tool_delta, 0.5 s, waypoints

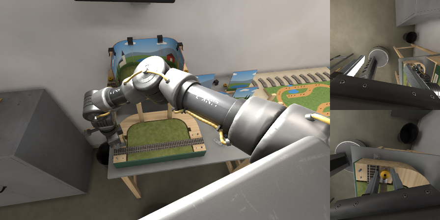R -227 684 338, 0 100 -1, -47 0 89, 31. L -478 268 25, 1 100 0, 21 0 98, 110. Base. Head -23 52. Camera 766, 0 79 62, 100 0 0

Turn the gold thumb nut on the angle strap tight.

R500500501500500453469 L500500500 B500500500 E500500
